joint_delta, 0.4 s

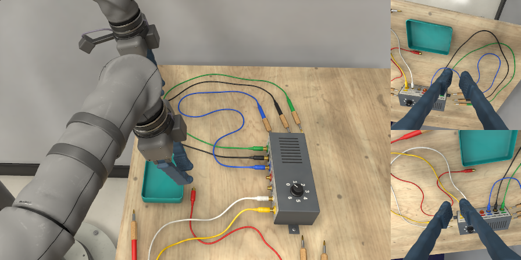R joints 101 27 -94 101 -128 102 -139, 572 -72 198, 29 0 -96, -1 100 0, 14. L joints 100 38 -84 114 -130 116 -142, 503 132 227, 22 1 -97, -2 100 0, 14. Camera 605 -450 811, -2 62 -79, 100 2 0

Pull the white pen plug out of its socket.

R407441480383377376535500 L421451469374404364493500
